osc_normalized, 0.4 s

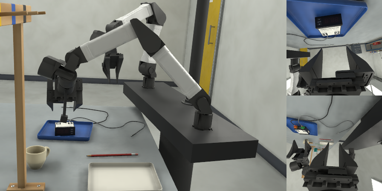R 293 -131 172, -2 69 -72, -100 1 4, 32. L 524 68 104, 2 -77 -63, 100 0 4, 75. Camera 599 1205 464, -31 -92 -25, -95 30 8

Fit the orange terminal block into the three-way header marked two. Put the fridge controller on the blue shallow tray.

[0.000, 0.000, 0.000, 0.000, 0.000, 0.000, 0.16, 0.001, 0.106, 0.272, -0.010, 0.012, 0.013, -1.00]
